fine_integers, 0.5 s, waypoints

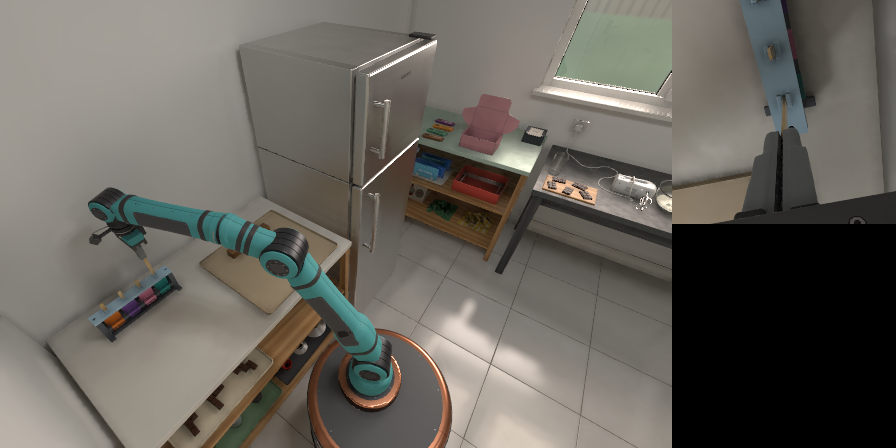R 705 535 1016, 0 -1 -100, 96 29 0, 2. Base. Camera -299 444 1835, 59 -45 -67, -60 -80 0
70452,53534,101554,18646,25257,-75,177,0,0,0

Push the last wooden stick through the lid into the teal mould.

70379,53544,98367,18591,25309,63,0,-8,-18,0
